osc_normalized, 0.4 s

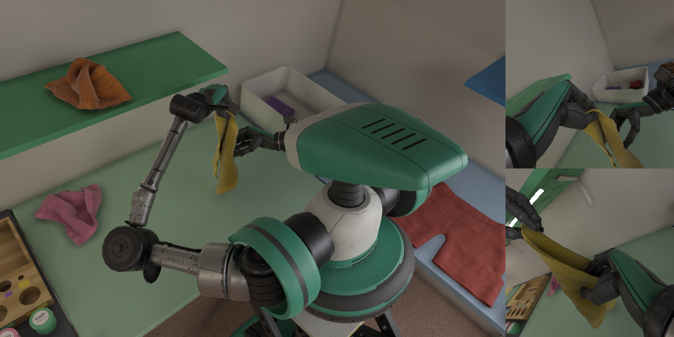R 476 -42 208, 19 92 -34, 98 -20 -1, 31, tips 15 24 124, 21 70 125, 4 70 125, -12 71 122, -28 72 109. L 488 -26 349, 6 -46 -88, -60 69 -40, 0, tips 15 -37 125, 21 -51 126, 4 -49 126, -13 -47 122, -28 -49 109. Base. Camera -160 515 1015, 48 -50 -72, -65 -76 9

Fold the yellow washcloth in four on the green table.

[-0.014, 0.002, -0.009, 0.006, 0.002, 0.034, 0.35, 0.000, 0.000, 0.000, 0.000, 0.000, 0.000, 0.000, 0.000, 0.000, 0.000, 0.000, 0.000, 0.000, 0.000, 0.000, -0.010, -0.004, 0.004, 0.001, -0.004, -0.062, 1.00, 0.000, 0.000, 0.000, 0.000, 0.000, 0.000, 0.000, 0.000, 0.000, 0.000, 0.000, 0.000, 0.000, 0.000, 0.000, 0.000, 0.000, 0.000]
